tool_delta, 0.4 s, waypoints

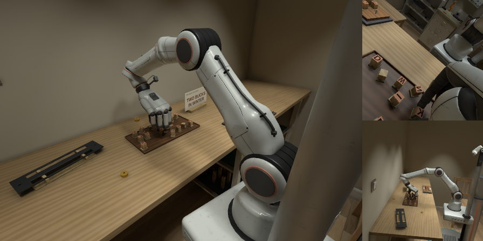R -99 428 749, 0 100 0, 76 0 -66, 6, tips 21 46 177, 23 85 178, 9 62 106, -15 57 94, -30 55 85. Base. Camera 1264, -1 46 89, 100 2 0

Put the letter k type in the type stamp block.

R500500500500500500494t502527491i504474490m500500492r500500493l501501493 B500500500
